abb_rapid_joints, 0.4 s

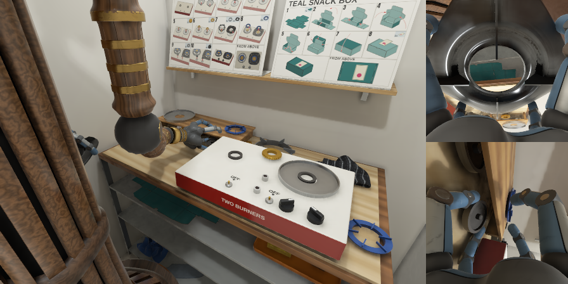R joints -7 -7 -6 75 -85 -54 150, 618 -347 870, 68 -68 -29, -35 -65 68, 86, tips 0 -57 179, 48 0 178, 0 49 178, -56 3 179. L joints -5 -49 -6 138 0 -81 -71, 220 166 947, 14 -10 -98, -17 98 -12, 195, tips 0 126 167, 127 0 167, 0 -127 167, -127 0 167. Torso joints 616. Base. Camera -374 -473 1362, 88 11 -47, 12 -99 -1
T_ROB_R: MoveAbsJ [-6.9,-6.8,-5.6,75.2,-84.8,-54.4,149.8], vmax, fine, tool0;
T_ROB_R: g_MoveTo 86.3;
T_ROB_R: Set_thumb [0.0,-57.0,179.0];
T_ROB_R: Set_index [48.3,-0.1,177.9];
T_ROB_R: Set_middle [-0.3,48.9,177.7];
T_ROB_R: Set_ring [-55.8,2.9,179.1];
T_ROB_L: MoveAbsJ [-4.9,-48.7,-6.3,138.4,-0.2,-80.9,-71.0], vmax, fine, tool0;
T_ROB_L: g_MoveTo 195.4;
T_ROB_L: Set_thumb [0.0,126.4,167.2];
T_ROB_L: Set_index [126.6,0.3,167.4];
T_ROB_L: Set_middle [0.0,-126.8,167.5];
T_ROB_L: Set_ring [-126.8,0.2,167.4];
Set_torso [615.7];
Set_base [0.0,0.0,0.0];

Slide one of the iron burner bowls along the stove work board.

T_ROB_R: MoveAbsJ [-8.5,-10.0,-8.3,78.1,-84.4,-58.5,150.6], vmax, fine, tool0;
T_ROB_R: g_MoveTo 86.8;
T_ROB_R: Set_thumb [0.0,-54.0,178.0];
T_ROB_R: Set_index [51.3,-0.1,177.9];
T_ROB_R: Set_middle [-0.3,52.7,178.7];
T_ROB_R: Set_ring [-52.3,-1.3,178.1];
T_ROB_L: MoveAbsJ [-4.9,-48.8,-6.3,138.5,-0.2,-80.9,-71.0], vmax, fine, tool0;
T_ROB_L: Set_thumb [-5.0,84.4,178.2];
T_ROB_L: Set_index [60.5,0.2,180.4];
T_ROB_L: Set_middle [0.2,-59.8,179.5];
T_ROB_L: Set_ring [-63.8,-0.8,179.4];
Set_base [0.1,0.2,0.0];
